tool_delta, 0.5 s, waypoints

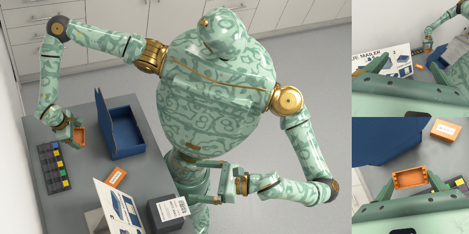R -196 1320 848, 42 90 14, 14 9 -99, 83. L 213 1019 534, -92 35 19, 23 7 97, 110. Base. Camera 1435, 12 80 59, 99 -15 0

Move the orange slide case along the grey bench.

R488429469477499548490 L500500500 B500500500
